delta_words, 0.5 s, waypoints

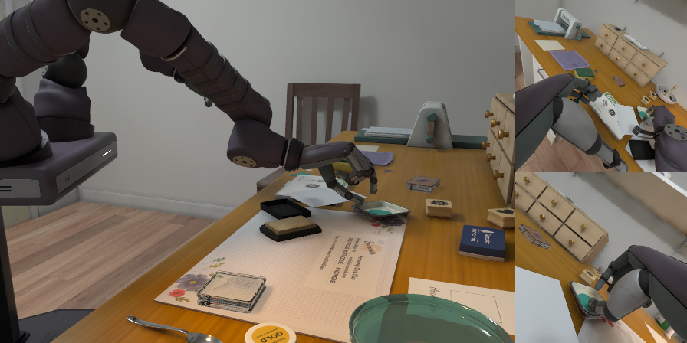R 210 264 872, 65 75 -9, 75 -66 -2, 5, tips 15 26 140, 15 57 141, 7 35 80, -9 33 70, -22 32 62. L -60 111 1088, 46 53 -71, -78 -13 -61, 114, tips 15 24 137, 21 -109 141, 4 -109 141, -13 -110 136, -28 -111 118. Camera 307, 0 24 97, 100 1 0

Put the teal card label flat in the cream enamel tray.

R left 44 up 64 away 4 tipaway 0 open 16t500488500i499511500m500500500r500500500l500500500 L right 0 tipaway 0
